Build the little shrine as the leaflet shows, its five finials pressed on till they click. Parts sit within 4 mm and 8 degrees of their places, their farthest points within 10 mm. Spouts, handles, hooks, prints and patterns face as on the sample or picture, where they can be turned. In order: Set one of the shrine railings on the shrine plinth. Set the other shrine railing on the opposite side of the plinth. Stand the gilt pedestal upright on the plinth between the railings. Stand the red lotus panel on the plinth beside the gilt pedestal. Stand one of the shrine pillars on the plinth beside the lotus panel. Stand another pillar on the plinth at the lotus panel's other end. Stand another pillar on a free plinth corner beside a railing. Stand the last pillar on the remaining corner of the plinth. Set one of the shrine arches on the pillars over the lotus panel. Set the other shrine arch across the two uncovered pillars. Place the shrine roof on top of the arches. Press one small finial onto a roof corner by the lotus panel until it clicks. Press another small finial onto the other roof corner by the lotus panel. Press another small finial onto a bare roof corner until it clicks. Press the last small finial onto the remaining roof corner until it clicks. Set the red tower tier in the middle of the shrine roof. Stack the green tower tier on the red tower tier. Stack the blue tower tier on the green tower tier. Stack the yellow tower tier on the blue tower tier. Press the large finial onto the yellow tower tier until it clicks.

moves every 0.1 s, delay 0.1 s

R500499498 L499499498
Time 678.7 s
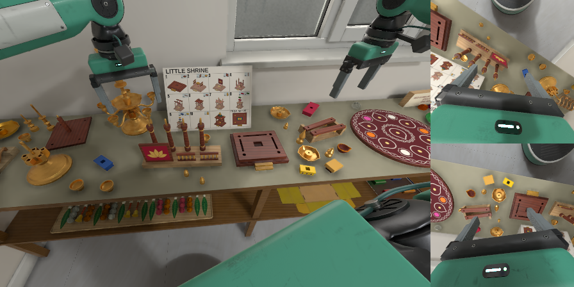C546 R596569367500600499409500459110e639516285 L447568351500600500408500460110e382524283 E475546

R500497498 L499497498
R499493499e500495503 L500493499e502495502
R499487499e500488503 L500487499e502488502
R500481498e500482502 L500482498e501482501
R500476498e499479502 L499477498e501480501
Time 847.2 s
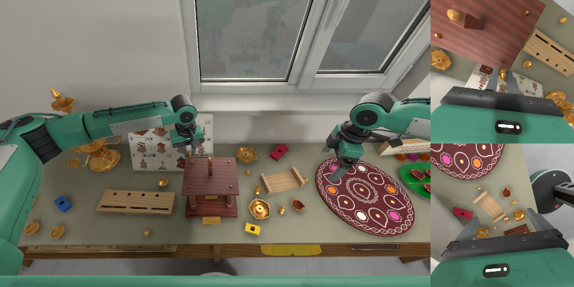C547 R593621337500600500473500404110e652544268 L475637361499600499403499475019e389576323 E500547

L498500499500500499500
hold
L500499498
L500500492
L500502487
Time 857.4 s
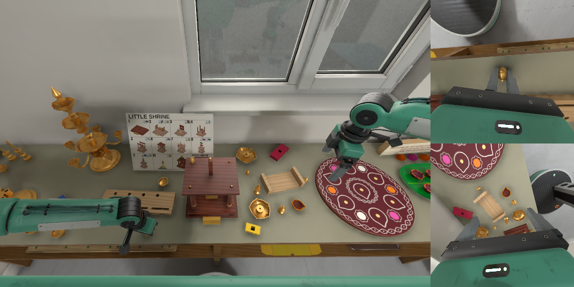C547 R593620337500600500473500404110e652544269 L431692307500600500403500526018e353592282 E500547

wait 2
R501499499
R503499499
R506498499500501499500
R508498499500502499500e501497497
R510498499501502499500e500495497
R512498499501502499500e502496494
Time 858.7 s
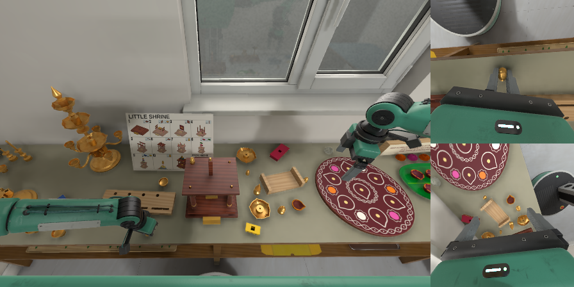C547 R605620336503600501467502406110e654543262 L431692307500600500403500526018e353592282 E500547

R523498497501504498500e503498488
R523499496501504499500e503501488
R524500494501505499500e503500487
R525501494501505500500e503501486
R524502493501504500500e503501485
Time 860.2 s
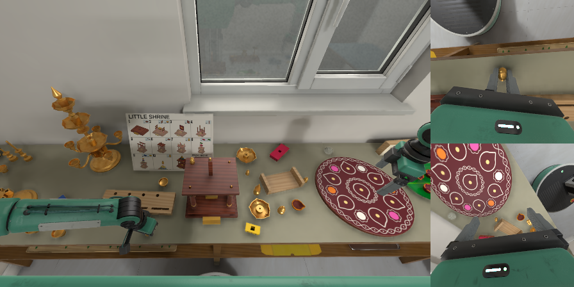C547 R636632328496600502448500415110e659555239 L431692307500600500403500526018e353592282 E500547

R500518497500500504500e500521498 Le500499501
R497520499500499504500e500523500
R493518503501498504500e499524503
R490519504500497504500e498525507
R489518506500496503500e497524510
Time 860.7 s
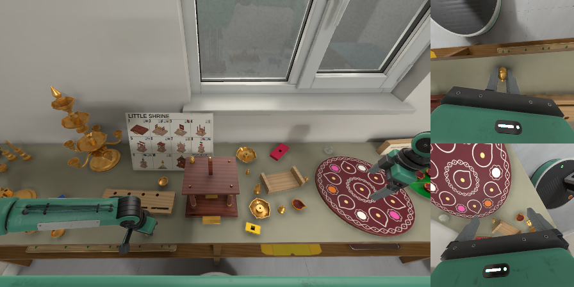C547 R634642329488599502450496413110e659563239 L431691307500600500403500526018e352592282 E500547

R486517508500496503500e497520512 L500500499
R485516509500496503500e496519515
R484514511500495502500e496516517
R483513512500494502500e495515520
R482510514501493501500e495512520
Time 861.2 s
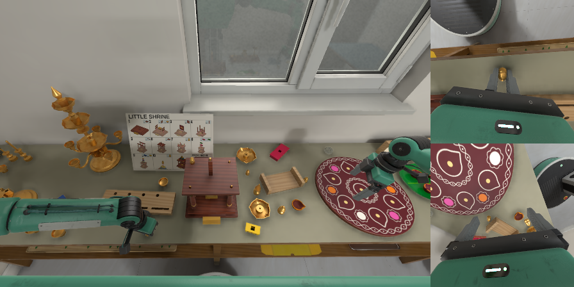C547 R627651335482598500459493409110e657573245 L431692307500600500403500526018e353592282 E500547

R482508514501493501500e495508520
R483507515501493500500e494507523
R484505515500493500500e494505523
R485503515500493499500e494503522
R486501515501493498500e494500522
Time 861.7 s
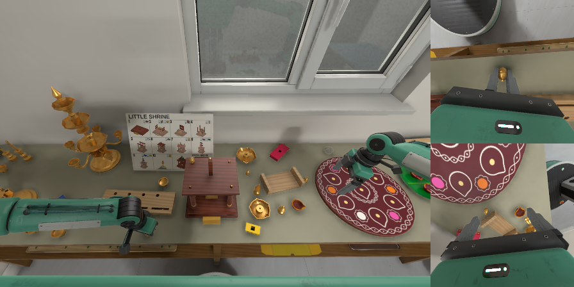C547 R618656344482598498472493404110e655578256 L431692307500600500403500526018e353592282 E500547

R487500514501493498500e494498521
R490499514501494498500e494497520
R491498514501494497500e494495520
R492497513501494496500e494494519
R493495513501494496500e494493518
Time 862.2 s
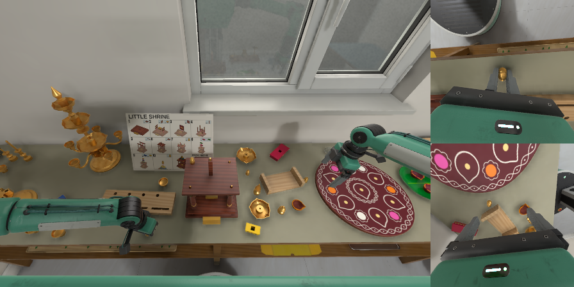C547 R612656352487599498484496401110e652576267 L431692307500600500403500526018e353592282 E500547

R496495512501494497500e494493517
R497494511501495497500e494492517
R497494510501496497500e495492514
R498494509501496496500e495492513
R499494508501496496500e495493512
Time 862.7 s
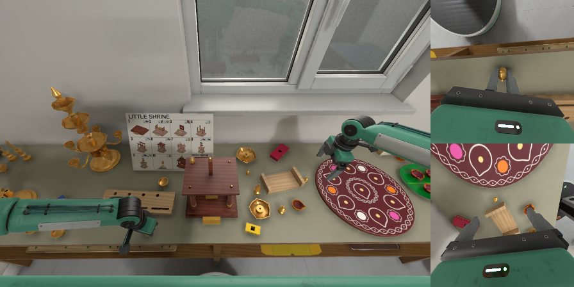C547 R610653359493600499493498400110e649572276 L431692306500600500403500526018e353592282 E500547

R500494507501497497500e496494509
R500494506501498498500e496495509
R500495505501498498500e497494507
R500495504501498498500e497495507
R500497502e497498506
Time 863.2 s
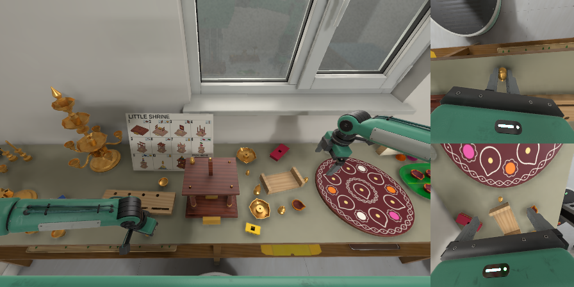C547 R610651363499600500498500400110e648568280 L431692306500600500403500526018e353592282 E500547

R500497501500499499500e497498506
hold
hold
R500499499
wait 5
R499499500
hold
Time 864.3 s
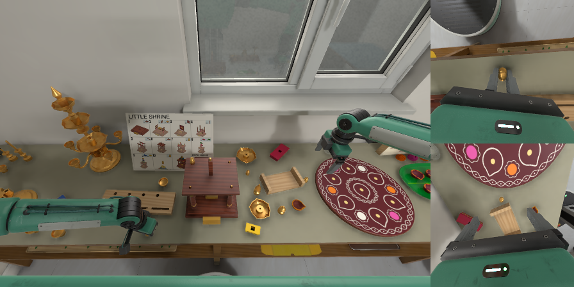C547 R610650364500600500500500400110e647567281 L431692306500600500403500526018e353592282 E500547

hold
R500509499500500500460 L500497499
R500520499500500500460 L500493499
R499530499500500500460 L500489500
R499536499500500499460 L499486500
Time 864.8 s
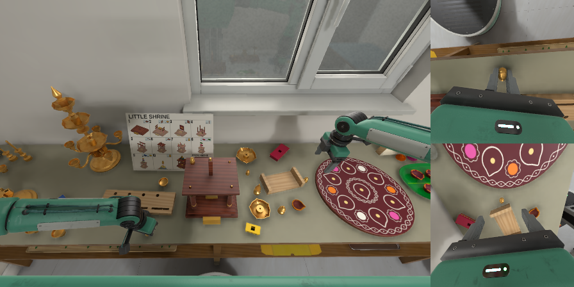C547 R610654364500600500500500400076e646569282 L431691306501600500403500526018e352591282 E500547

R500539499500500499477 L499490499
R499537499
R499530499e492511509
R499521500
R500509500
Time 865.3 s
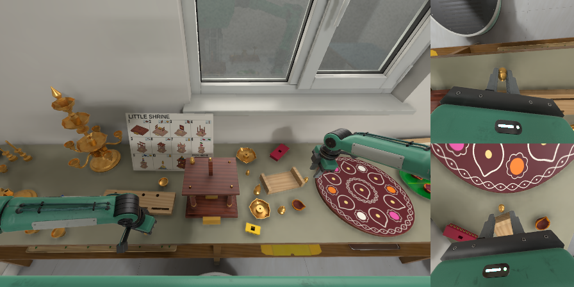C547 R610674364500600499500499400034e642576287 L431687306500600500403500526018e351589281 E500547

hold
hold
L500499499
R499498499
R498491500500499500500
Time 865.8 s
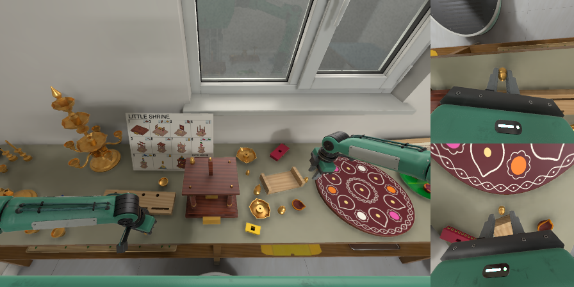C547 R610677364500600500500500400034e642577287 L431687306500600500403500526018e351589281 E500547

R497484500501496500500
R494488500501492500500
R492498501500490500500
R493508502500492500500
R497513500500496500500
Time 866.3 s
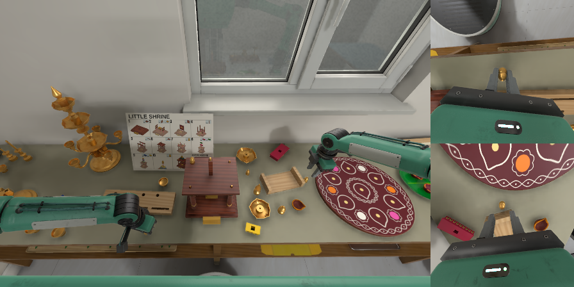C547 R607673365500600500511500401034e642576288 L431687307500600500403500526018e351589282 E500547

R499509499
hold
R500499499
hold
R500501499
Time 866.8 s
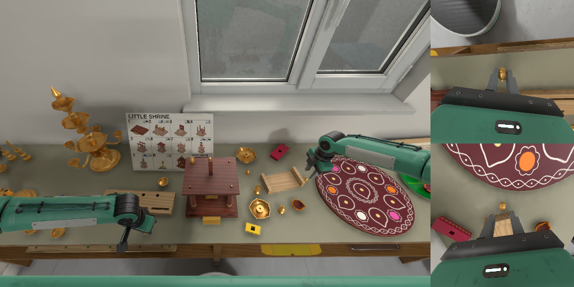C547 R607677365500600500513500401034e641578289 L431687306500600500403500526018e351589281 E500547

R500510499
R500520498
R501529498
R500532499e488515510
R500525499
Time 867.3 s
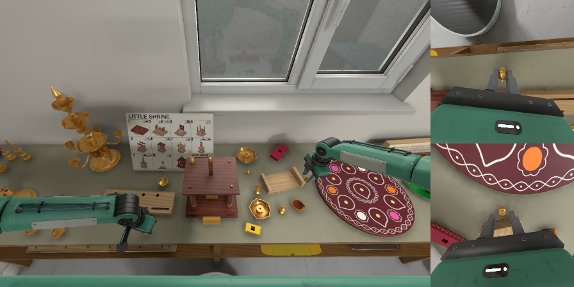C547 R607687365500600500513500401034e639582290 L431687307500600500403500526018e351589281 E500547

R500514499
R500506499
hold
hold
R499501499500500500466
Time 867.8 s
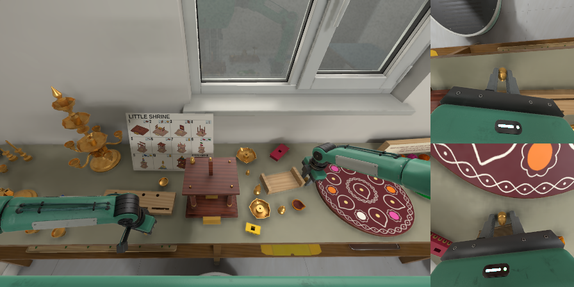C547 R607693365500600500513500401034e636585292 L431687307501600500403500526018e352589282 E500547

hold
hold
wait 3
R500499499
R500495499
R500489499
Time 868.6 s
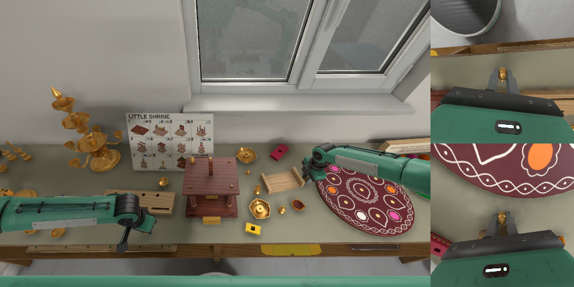C547 R607693365500600500513500401018e636585292 L431687307500600500403500526018e352589281 E500547

R499482499
R499470499
R499458499
R497451499e510477494
R492449498e509477494
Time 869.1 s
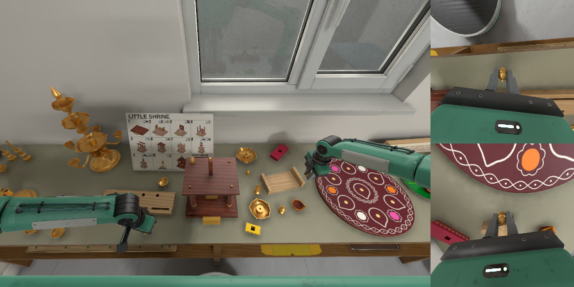C547 R607680365500600500513500401018e640579289 L431687306500600500403500526018e351589281 E500547

R482452498500502500500e505481498
R472458498499503500500
R462466497499504500500
R454475497500505500500
R450482496500506500500
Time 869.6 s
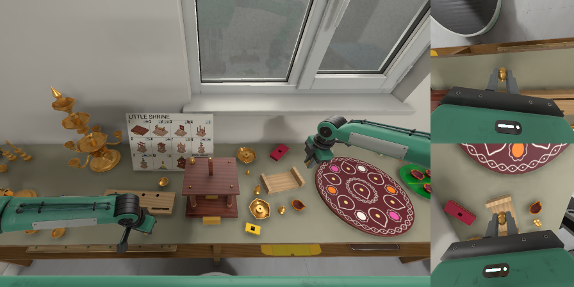C547 R595657365501600500509500400018e642570289 L431687307500600500403500526018e351590281 E500547

R449484496499506501500e483498523
R449485497499506501500e481498524
R449486496500506500500e479498525
R448486496500505500500e476500526
R449486496500505500500e474501526
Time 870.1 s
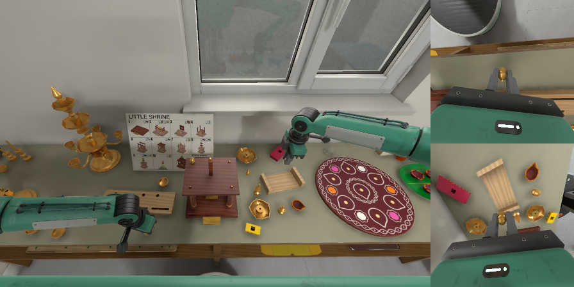C547 R568648363500600500498500400018e634569300 L431687306500600500403500526018e352590281 E500547

R449486496500506500500e474499525
R449486496500506500500e472499525
R449486496500506500500e469499525
R449486496499506500500e466497525
R449486496499505501500
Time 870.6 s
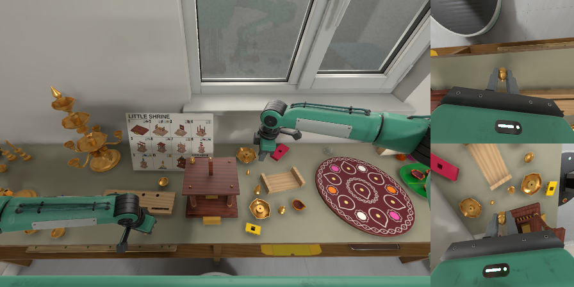C547 R540641361501600501487501401018e620568313 L431687306500600500403500526018e352589281 E500547

R450486497500505501500
R450489497501506500500
R451493496500506500500
R463503496500504500500
R478510498500502500500
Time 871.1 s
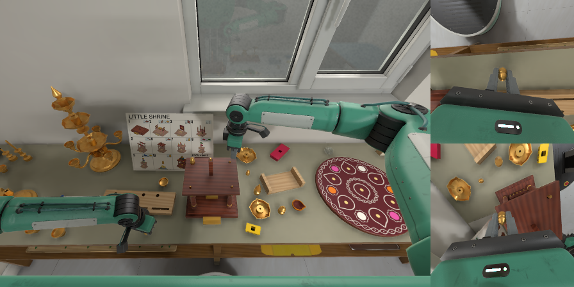C547 R513635360501600500476500403018e599568325 L431687306501600500403500526018e352589281 E500547

R492508499500501501500
R499503499
hold
hold
hold
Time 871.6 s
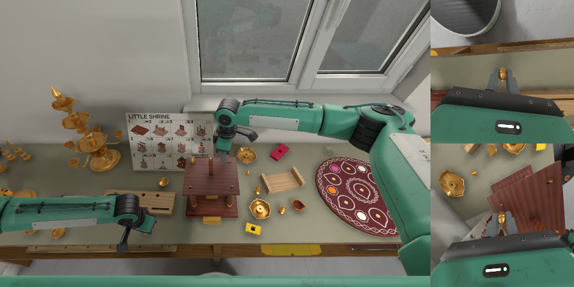C547 R506638359500600500474500403018e594571327 L431687306501600500403500526018e352589281 E500547

hold
R502499499
Re499496501
R502499499
hold
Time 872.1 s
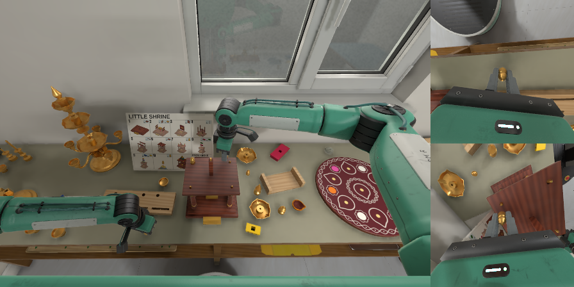C547 R507638359500600500474500403018e594570327 L431687306501600500403501526018e352589281 E500547

hold
R508500496
R514501493501500499500
R513504494
R507506497
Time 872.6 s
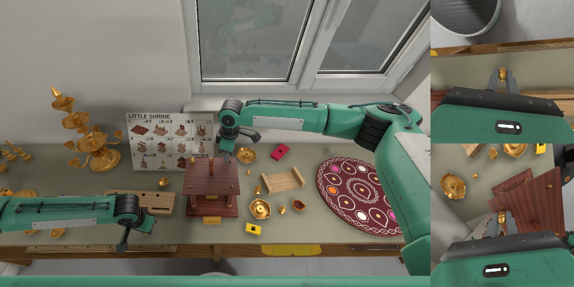C547 R510638358501600500474501403018e597569326 L432687306501600500403501526018e352589281 E500547

R502506498
R500505499
R500505499
R501505499
R501505499
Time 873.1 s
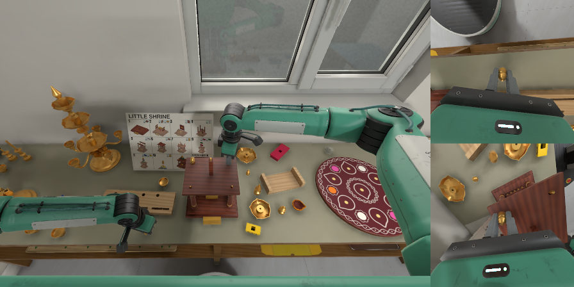C547 R511642358501600500474501403018e598571325 L432687306501600500403501526018e352589281 E500547

R501505499
hold
hold
R501501499
R501500499500500500510
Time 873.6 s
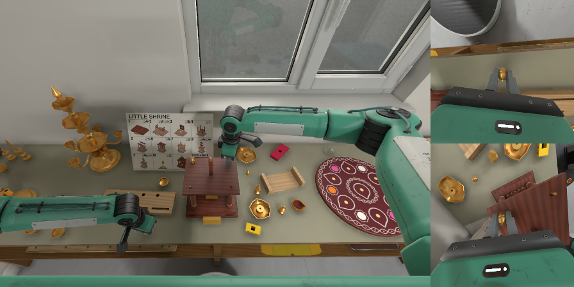C547 R511643358501600501474501403018e598572325 L431687307501600500403501526018e352589281 E500547

R501500499500500500506
R501498499
R502494499
R503490499500500501476
R502492498
